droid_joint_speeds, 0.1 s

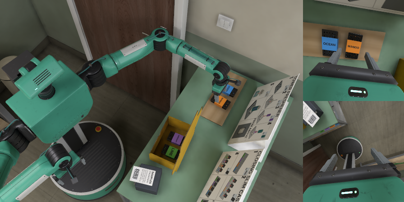R joints 120 44 -85 124 -58 99 -97, 395 -154 286, 0 0 -100, 0 -100 0, 110. L joints 99 77 -99 72 92 -80 3, 583 695 86, 18 2 -98, 14 -99 1, 76. Torso joints 578. Base. Camera 932 -167 1567, -36 34 -87, 73 69 -3

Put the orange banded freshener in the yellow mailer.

[0.00, 0.00, 0.00, 0.00, 0.00, 0.00, 0.00, 0.00, -0.09, -0.04, -0.01, -0.07, 0.03, 0.10, -0.04, 0.31, -0.001, 0.000, 0.000, 0.00]
